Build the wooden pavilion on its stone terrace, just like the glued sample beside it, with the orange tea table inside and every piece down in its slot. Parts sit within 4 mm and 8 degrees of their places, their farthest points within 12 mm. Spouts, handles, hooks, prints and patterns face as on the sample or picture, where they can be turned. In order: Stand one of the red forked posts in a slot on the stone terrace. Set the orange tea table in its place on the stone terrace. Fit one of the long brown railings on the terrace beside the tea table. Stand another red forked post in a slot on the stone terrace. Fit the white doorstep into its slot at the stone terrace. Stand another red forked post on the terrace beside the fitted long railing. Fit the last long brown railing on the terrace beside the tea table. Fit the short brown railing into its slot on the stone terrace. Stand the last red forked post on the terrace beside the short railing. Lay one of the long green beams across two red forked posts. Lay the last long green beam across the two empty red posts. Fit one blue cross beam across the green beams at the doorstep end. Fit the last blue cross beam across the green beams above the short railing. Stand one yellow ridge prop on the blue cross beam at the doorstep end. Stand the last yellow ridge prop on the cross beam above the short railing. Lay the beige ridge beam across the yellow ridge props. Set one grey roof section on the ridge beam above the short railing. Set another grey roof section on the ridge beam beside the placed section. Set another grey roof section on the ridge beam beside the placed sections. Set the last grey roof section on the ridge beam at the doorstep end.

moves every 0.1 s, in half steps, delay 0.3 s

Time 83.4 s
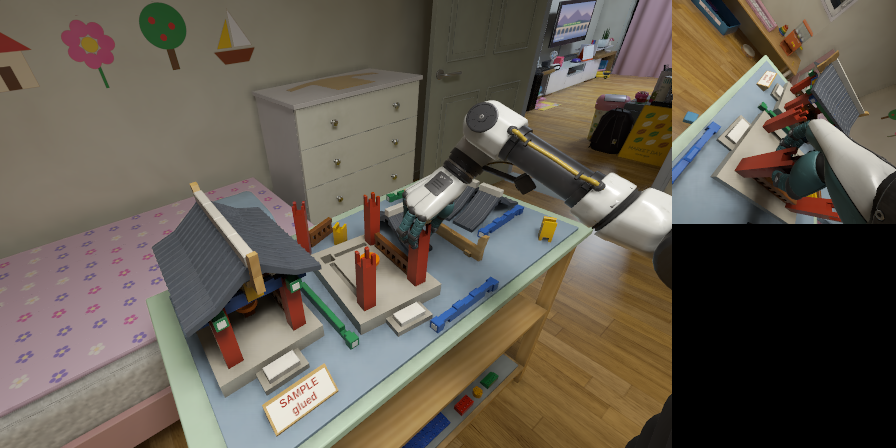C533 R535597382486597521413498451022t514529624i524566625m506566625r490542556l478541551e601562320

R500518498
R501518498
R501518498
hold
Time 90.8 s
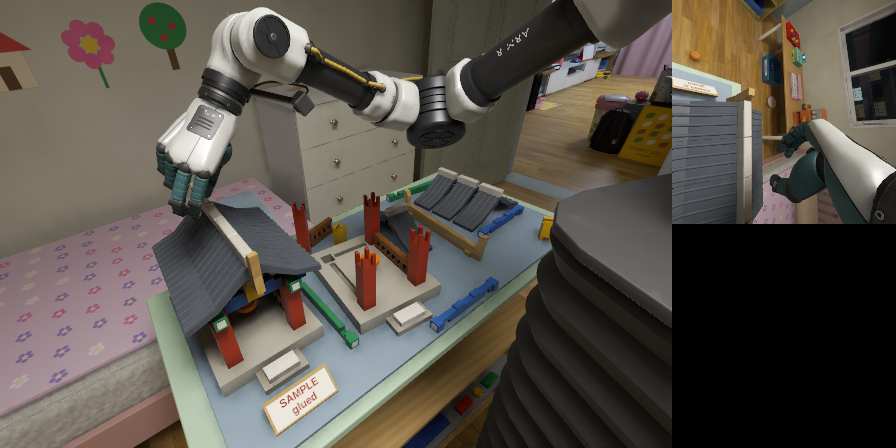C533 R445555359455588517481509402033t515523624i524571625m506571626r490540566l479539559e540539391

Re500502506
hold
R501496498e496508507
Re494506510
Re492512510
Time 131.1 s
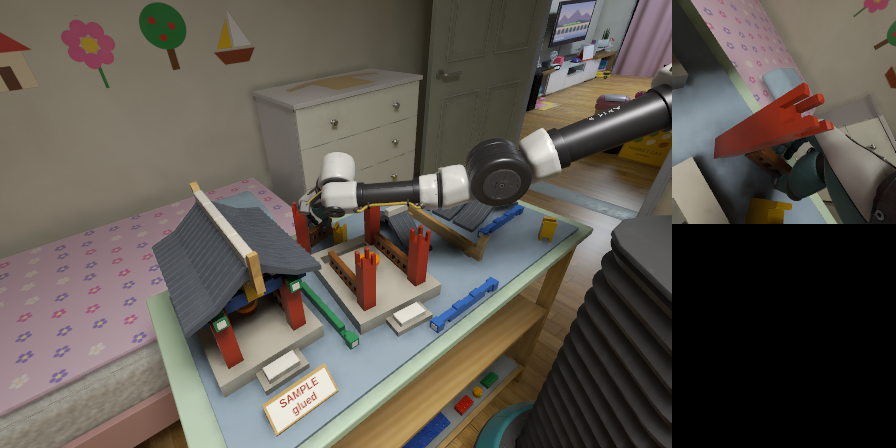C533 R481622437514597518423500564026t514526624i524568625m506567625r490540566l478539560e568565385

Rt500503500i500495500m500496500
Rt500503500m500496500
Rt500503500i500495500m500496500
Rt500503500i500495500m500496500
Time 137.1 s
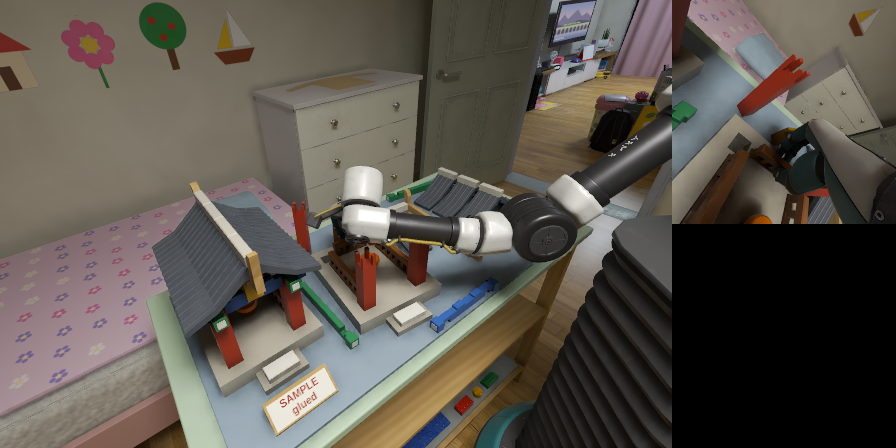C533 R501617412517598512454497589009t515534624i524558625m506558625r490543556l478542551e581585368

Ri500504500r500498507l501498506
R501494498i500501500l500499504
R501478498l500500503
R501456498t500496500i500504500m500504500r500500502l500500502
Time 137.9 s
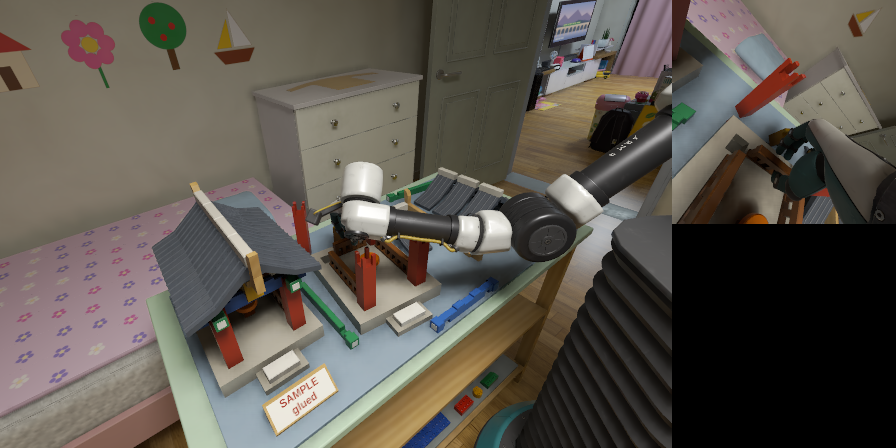C533 R501614412517598512454497589025t514527624i524567625m506567625r490541563l478540557e581584368

R477454506497468505500
R475452506495464505500l500499501
R475450506495464505500
R475450506495464505500
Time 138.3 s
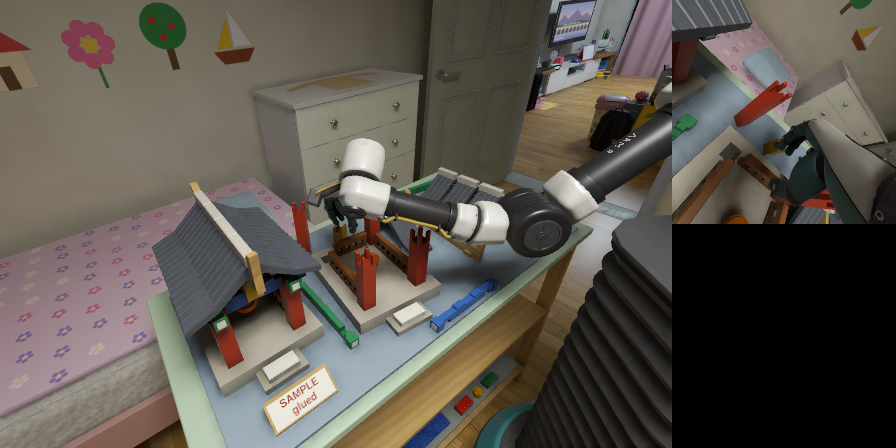C533 R498605413514598512444498583041t514519624i524575625m506575625r490541566l479540559e579582370

R475452506493464506500
R475454508493462504500
R473458507493462504500
R471464507493464504500
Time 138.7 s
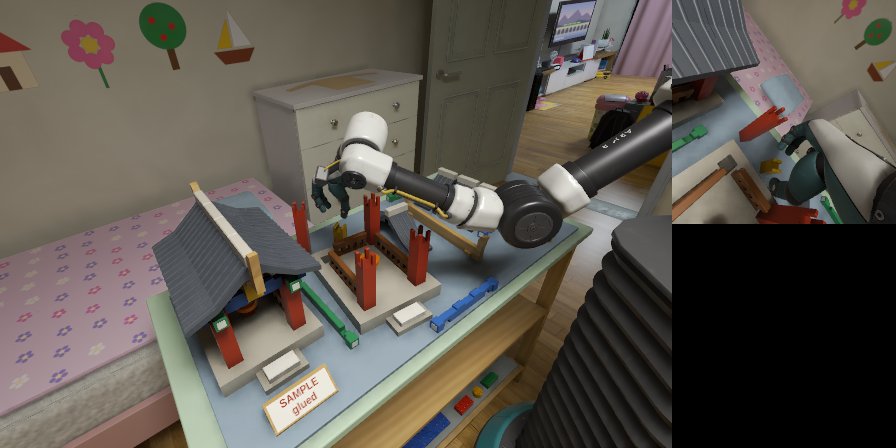C533 R492596415508599512425498566042t514518624i524575625m506575625r490541566l479539560e577580374

R465472509493464504500
R463480509492464502500
R461486508492464502500
R459492508494466500500
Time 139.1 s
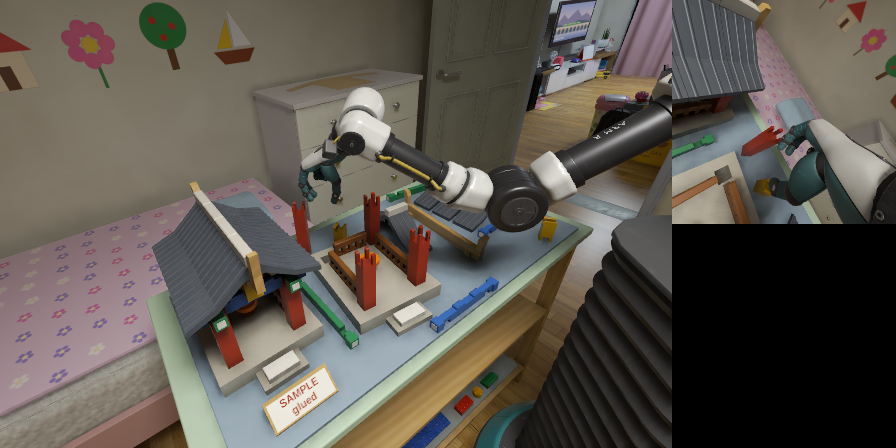C533 R486588417503600508410499544042t514518624i524575625m506575625r490541566l479539560e574576381

R462494505494468501500
R470496505494474501500
R480502503496482501500
R486504501498486500500
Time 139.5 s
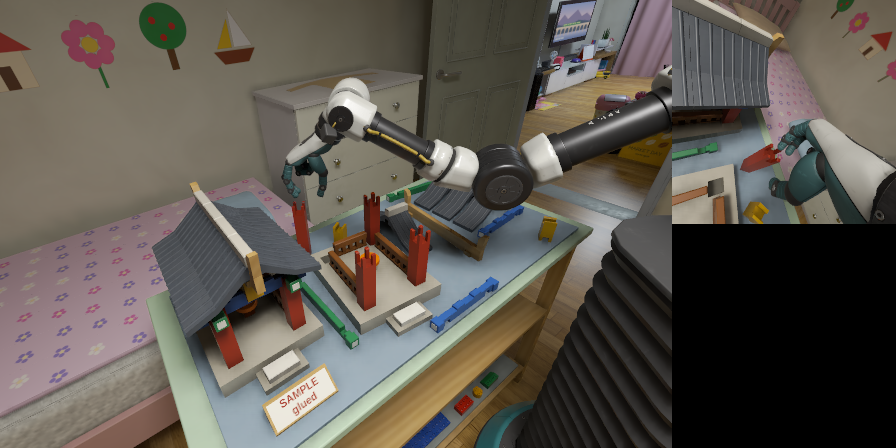C533 R478586419501600504402500521042t514518624i524575625m506575625r490541566l479539560e570567387

R492504500
hold
hold
hold
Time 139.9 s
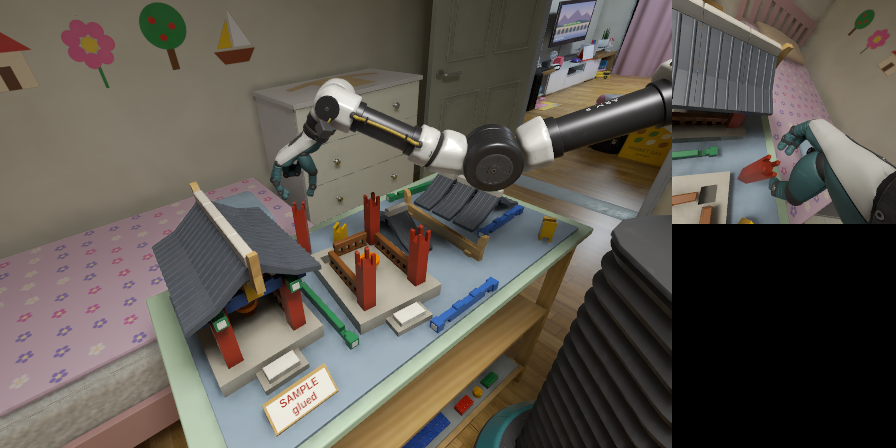C533 R472587420501600501400501506042t514518624i524575625m506575625r490541566l479539560e567560390

R503516495
R503538495
R503558495498498500500
R501558498
R502550500
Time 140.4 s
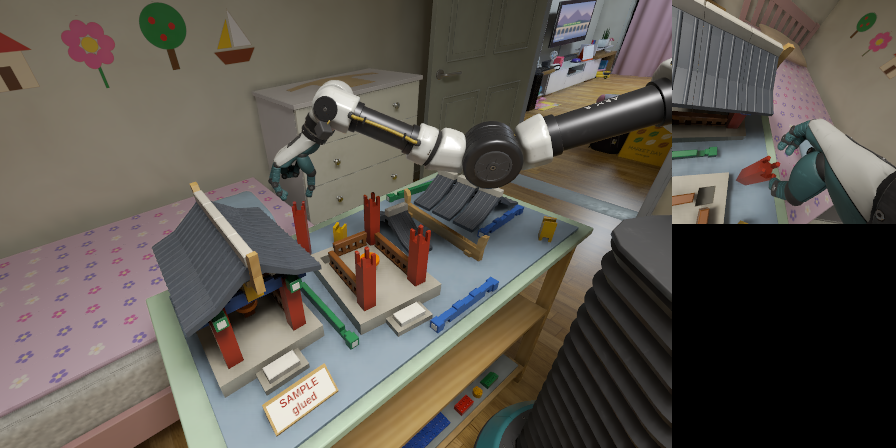C533 R472588420500600501400500505042t514518624i524575625m506575625r490541566l479539560e567559390

R503532497
R503514497
hold
hold
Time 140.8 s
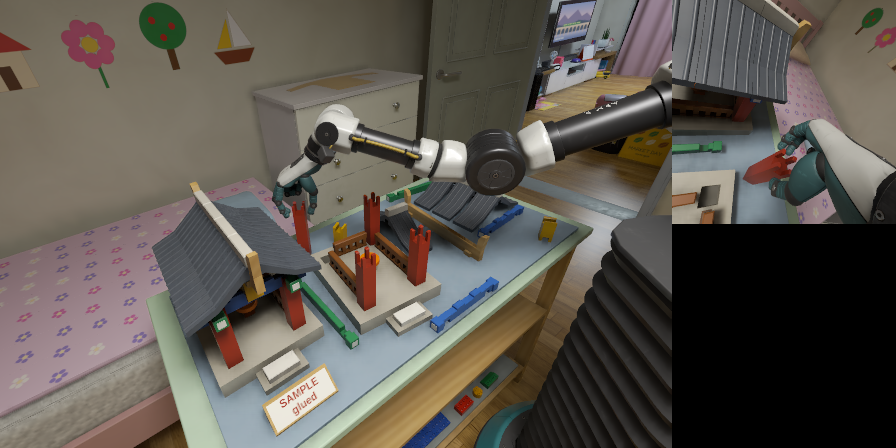C533 R471600420500600500400500504042t514518624i524575625m506575625r490541566l479539560e568563390

Rt501504500i500495500m500495500
hold
Rt500504500i500495500
Rt500504500i500495500m500495500
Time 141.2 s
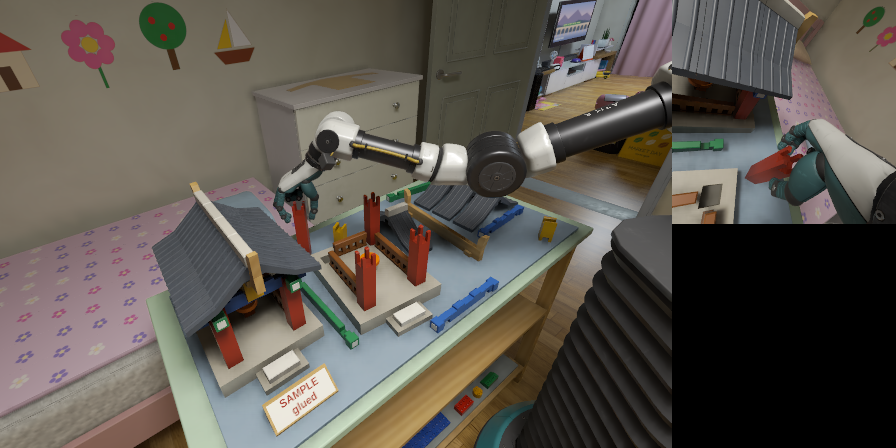C533 R472602420500600500400500504042t514518624i524575625m506575625r490541566l479539560e569564390

Ri500495500
Rt500503500i500495500m500496500
Rt500503500i500495500m500495500
Rt500503500i500495500
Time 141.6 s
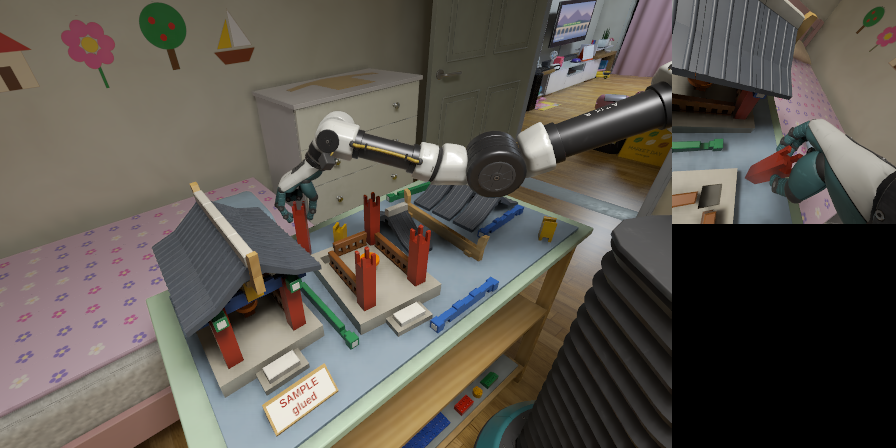C533 R472602420500600500400500504030t515523624i524568625m506569625r490541566l479539560e569564390

Rt500499500i499500500m500495500
Rt501507499i499497499m500498499r500500499l500500499
Rt501516496i499493497m500495497r500500497l501500498
Rt502523493i499489496m500493496l501500497
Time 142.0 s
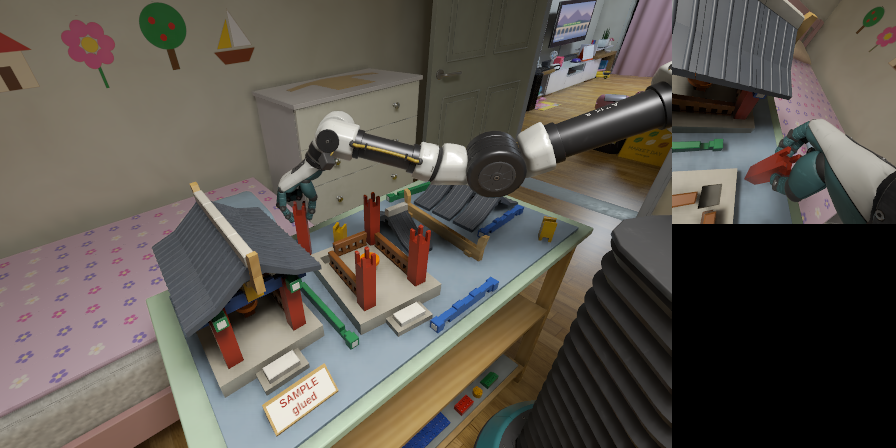C533 R472602420500600500400500504025t515524624i524564626m506564625r490541566l479539560e569564390

Rt502521494r500500497
R503492497t502521494i498489497m499490497r500500497l501501497
R503486497r500500497
R501476498r500500497l500501498
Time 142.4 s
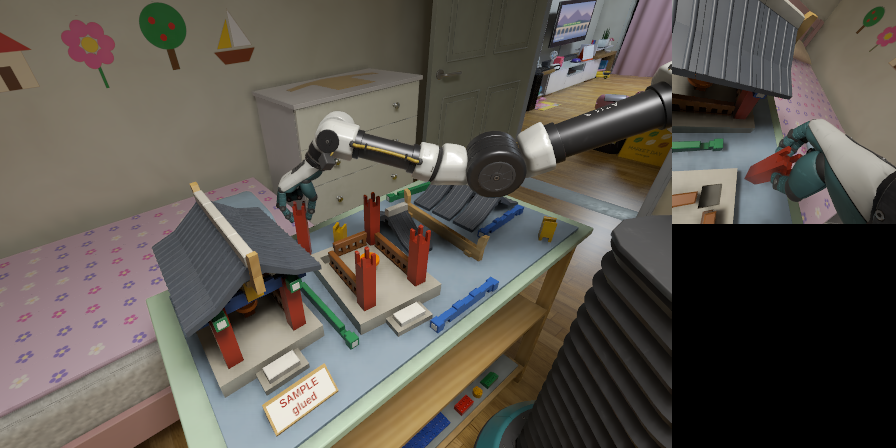C533 R472602420500600500400500504023t515526624i524563625m506564625r490540563l479539557e569564390

R501470498m500491496r500500497l500500498
R501466498
R504468499r500501497l500501498
R504478499
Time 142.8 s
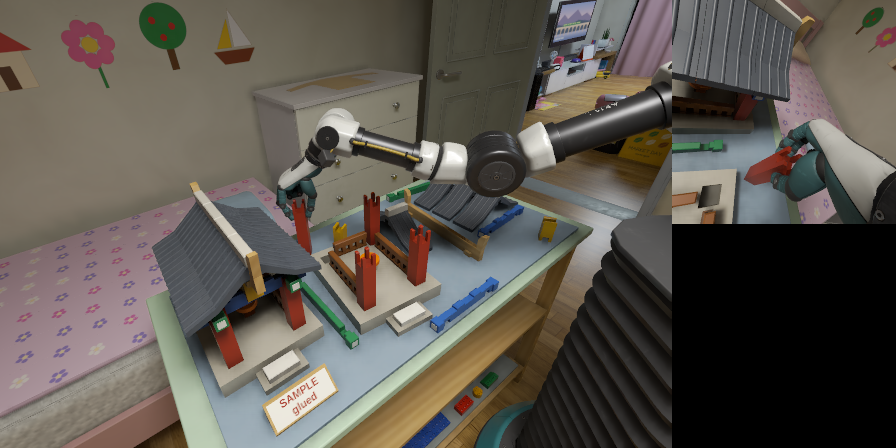C533 R471600420500600500400500504022t515526624i523563625m506564625r490540560l479540554e568563390

hold
Rr499501499l500501499
hold
R501494498
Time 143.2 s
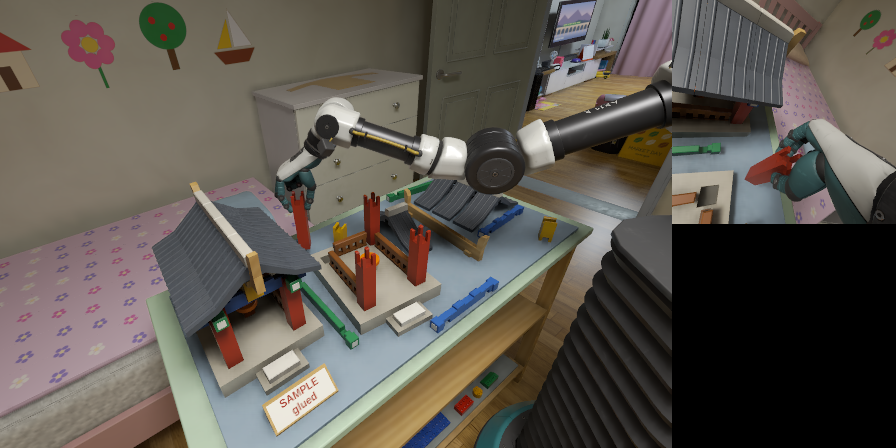C533 R472595420500600500400500504022t515526624i523563625m506564625r490541557l479541552e568562390

R505490495500498500500r500501499
R510480489500490502500
R516474483500482502500
R523470478500474502500
R530476470500470500500
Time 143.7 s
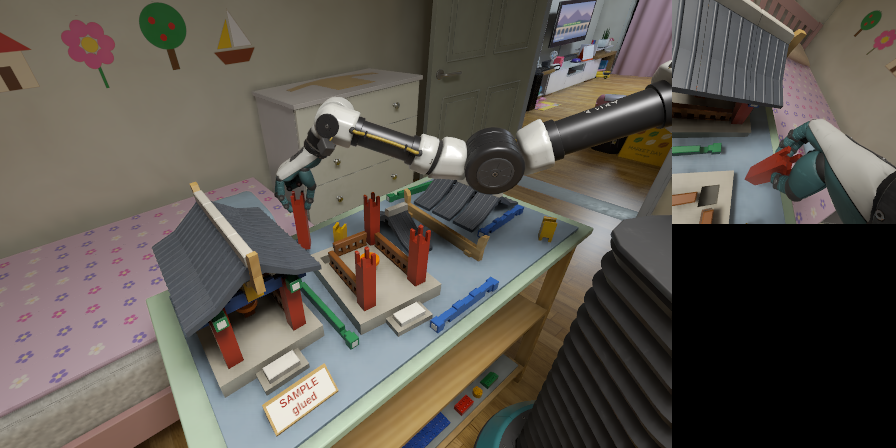C533 R472595419500600500400500503022t515526624i523563625m506564625r490542556l478542551e568562390

R534484463500466500500
R537494460500466500500
R537500460498466500500
R534504465498470499500
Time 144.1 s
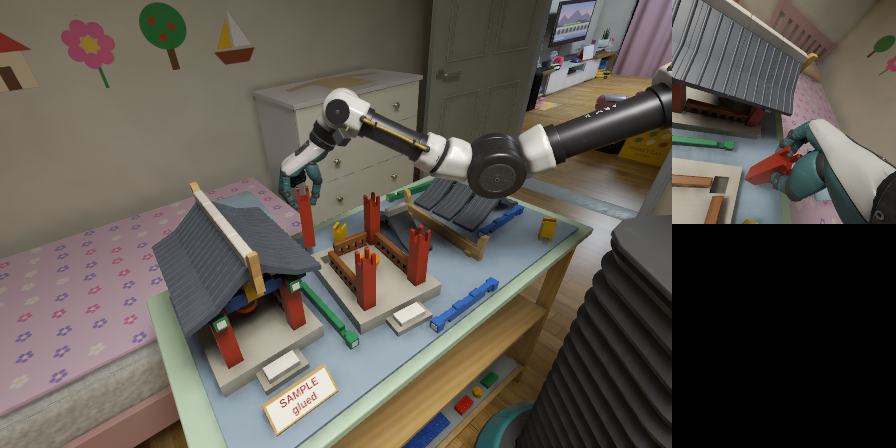C533 R476590415499600500401499484022t515526624i523563625m506564625r490543556l478542551e570565392

R530504472498476499500
R523502478500482498500
R519502485500486500500
R514500488500490500500
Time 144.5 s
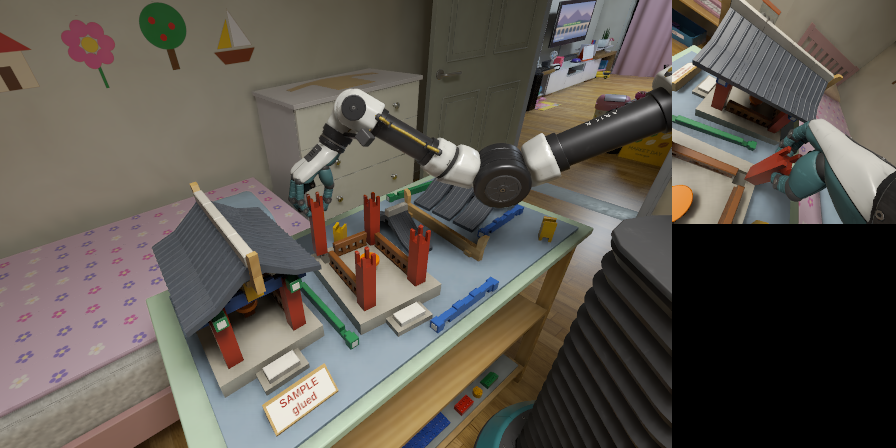C533 R483591407499600499407499463022t515526624i523563625m506564625r490543556l478542551e574571392

hold
hold
hold
R502498500
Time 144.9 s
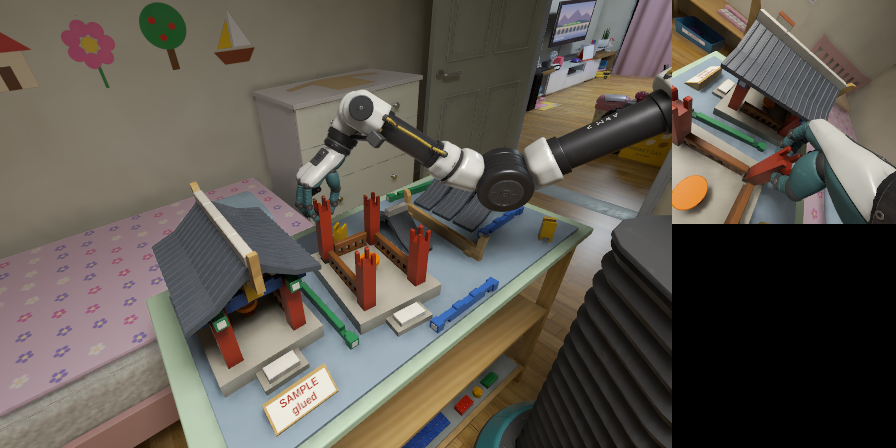C533 R486592405499600499411499454022t515526624i523563625m506564625r490543556l478542551e576573393

R504502499
R504506499
R503508497
R501508498
R501508498
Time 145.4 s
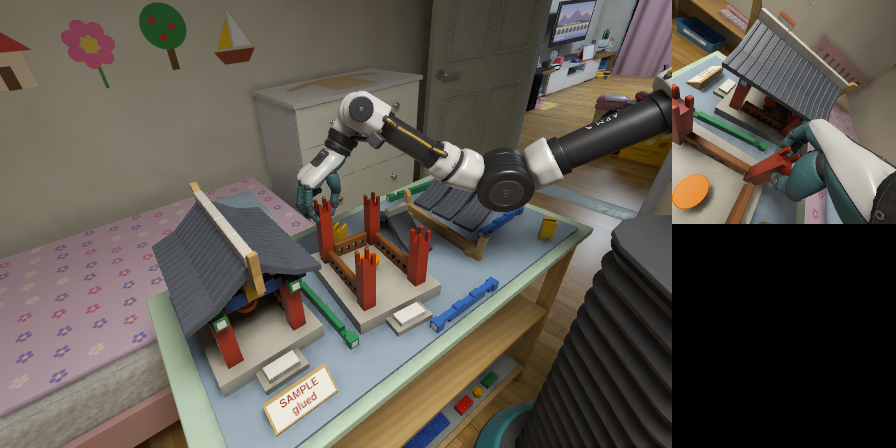C533 R487593405500600499411499454022t515526624i523563625m506564625r490543556l478542551e576573393

R501508498
R503510497
R503512497
R501514498
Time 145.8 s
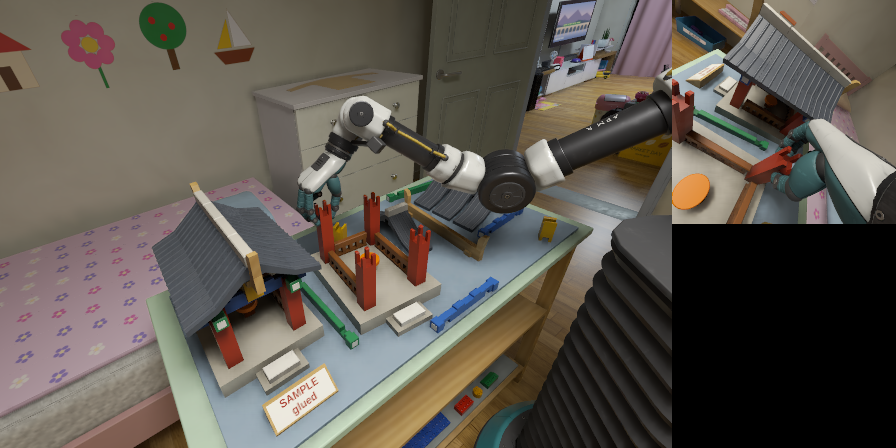C533 R487595405499600499411499455022t515526624i523563625m506564625r490543556l478542551e577574393

R501518498
R503518497
R504518499
R504518499
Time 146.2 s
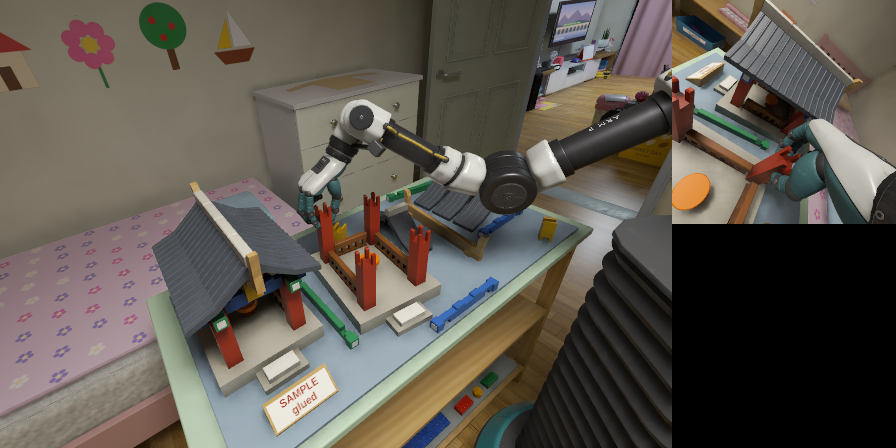C533 R486597405499600499411499454022t515526624i523563625m506564625r490543556l478542551e577575392

R504518499
R503518497
hold
hold
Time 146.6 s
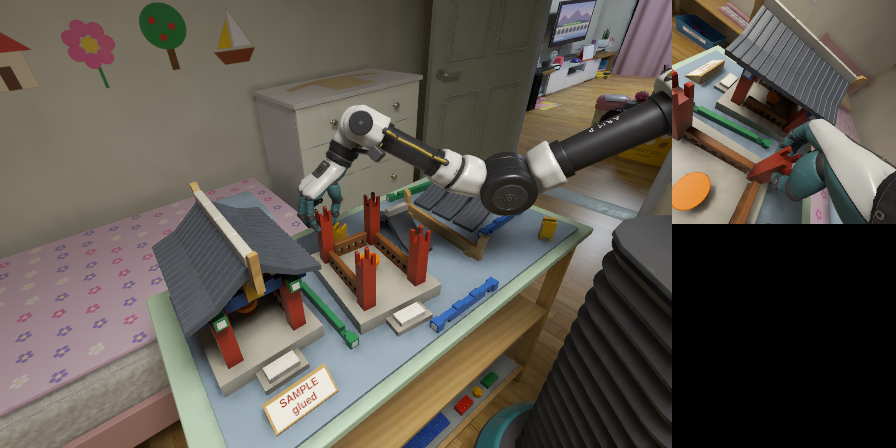C533 R486600405499600499411499454022t515526624i523563625m506564625r490543556l478542551e578576392

R503502497
R503498497t502516496i499492498m500493498
Rt500505499i500497499m500498499
R503498497t500499500i500501500m500501500
Rt500497500i500503500m500503500
